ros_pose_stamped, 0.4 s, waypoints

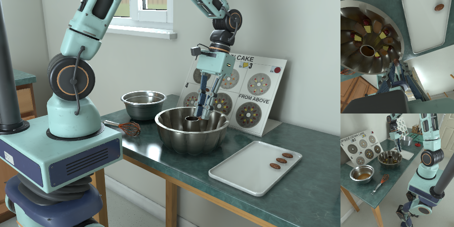R 365 -170 152, -34 3 -94, -10 -100 1, 18. Base. Camera -386 -697 473, 71 62 -34, 66 -75 0
pose: {position: {x: 0.3652, y: -0.1695, z: 0.1522}, orientation: {x: -0.984, y: 0.048, z: 0.174, w: 0.006}}
gripper: {position: 0.0182}
base: {forward: 0.0000, left: 0.0000, turn_left: 0.000}

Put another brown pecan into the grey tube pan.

pose: {position: {x: 0.3553, y: -0.1081, z: 0.1341}, orientation: {x: -0.978, y: -0.111, z: 0.175, w: -0.021}}
gripper: {position: 0.0161}
base: {forward: 0.0001, left: -0.0001, turn_left: 0.000}
